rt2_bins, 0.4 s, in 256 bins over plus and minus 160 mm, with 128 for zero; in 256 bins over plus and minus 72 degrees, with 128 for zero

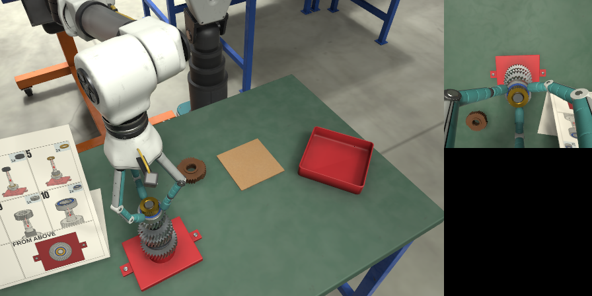R 724 -455 189, 0 0 -100, -50 -87 0, 38, tips 0 -25 199, 24 10 199, -20 15 199. Base. Camera 1122 -508 765, -59 30 -75, 46 89 -1

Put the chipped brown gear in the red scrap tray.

0 128 128 135 128 128 130 188 128 127 128 128 130 128 126 127 128 128 128 128
